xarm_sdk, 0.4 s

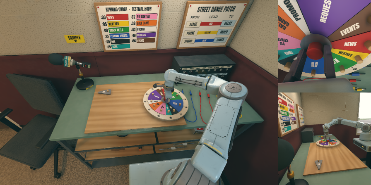R 601 -79 61, 0 1 -100, 99 -14 0, 39. Camera 21 177 702, 71 -7 -71, -9 -100 0
arm.set_servo_cartesian([601.1, -79.3, 60.8, -179.8, -0.5, 81.7])
arm.set_gripper_position(460)

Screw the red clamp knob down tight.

arm.set_servo_cartesian([596.2, -62.3, 59.5, -179.7, -0.6, 135.2])
